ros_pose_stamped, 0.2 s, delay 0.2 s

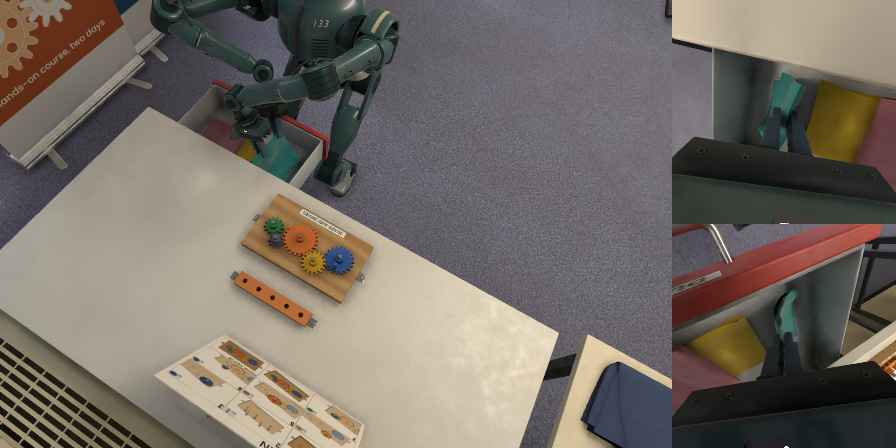R 333 28 775, 31 39 -87, 1 91 42, 4. L 423 26 770, 12 40 -91, -1 -92 -40, 11. Base. Camera 1040 584 1955, -40 -17 -90, -50 86 6
right_pose: {position: {x: 0.3333, y: 0.0278, z: 0.7750}, orientation: {x: 0.040, y: 0.965, z: 0.209, w: 0.152}}
right_gripper: {position: 0.0042}
left_pose: {position: {x: 0.4231, y: 0.0260, z: 0.7699}, orientation: {x: -0.977, y: 0.017, z: -0.059, w: 0.204}}
left_gripper: {position: 0.0107}
base: {forward: 0.0000, left: 0.0000, turn_left: 0.000}

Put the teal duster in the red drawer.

right_pose: {position: {x: 0.3346, y: 0.0172, z: 0.7660}, orientation: {x: 0.040, y: 0.966, z: 0.207, w: 0.153}}
right_gripper: {position: 0.0057}
left_pose: {position: {x: 0.4247, y: 0.0158, z: 0.7613}, orientation: {x: -0.977, y: 0.017, z: -0.059, w: 0.204}}
left_gripper: {position: 0.0054}
